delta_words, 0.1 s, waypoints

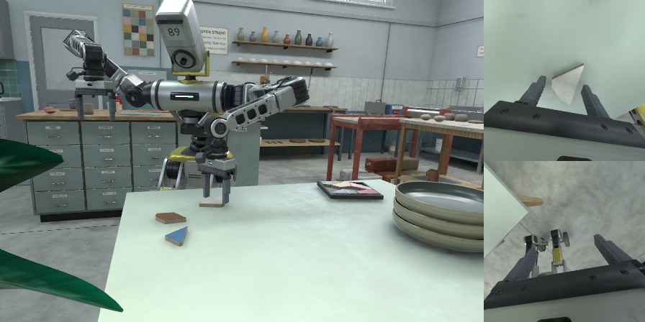R -498 101 1106, 0 100 0, -98 0 18, 110. L -69 311 915, 0 100 0, -77 0 64, 69. Base. Camera 341, 1 21 98, 100 -3 0

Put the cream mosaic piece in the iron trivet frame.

R right 0 L left 1 down 5 tipaway 0 B500500500
